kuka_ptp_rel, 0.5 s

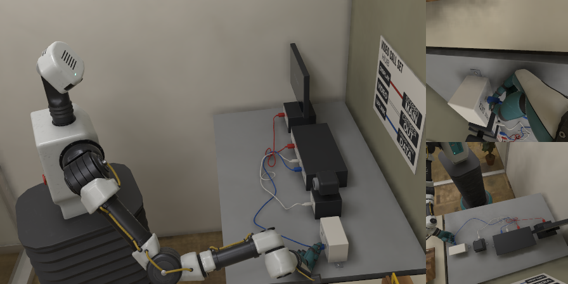R joints 24 37 74 70 -58 135, 617 -420 41, 88 47 -1, -2 2 -100, 0, tips 16 36 124, 16 58 126, 7 45 63, -10 43 56, -22 41 52. Torso joints 319. Base. Camera 27 -1292 1192, 26 78 -57, 92 -38 -10

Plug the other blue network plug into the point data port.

PTP_REL {A1 2.56, A2 -0.75, A3 -2.58, A4 -0.61, A5 -0.97, A6 -1.06}
GRIP(0.0)
